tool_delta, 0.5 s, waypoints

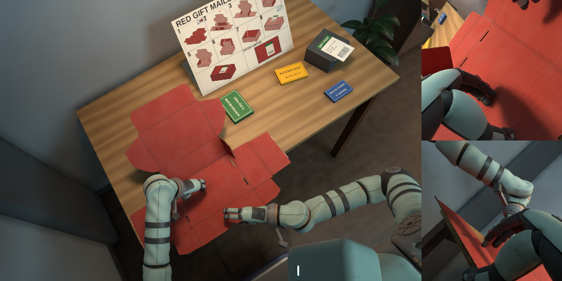R -48 990 195, -66 74 10, -73 -67 11, 46, tips 18 7 105, 18 65 106, 3 66 105. L -179 1012 281, -13 99 -2, -83 -11 -55, 47, tips 12 -11 104, 17 -73 105, 3 -68 105. Base. Camera 1811, -11 90 42, 99 12 0

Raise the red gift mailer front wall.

R458545494500478524454t498536491i500478494m500489497 L501501513496501500501t500499500i502500501m500500500 B500500500
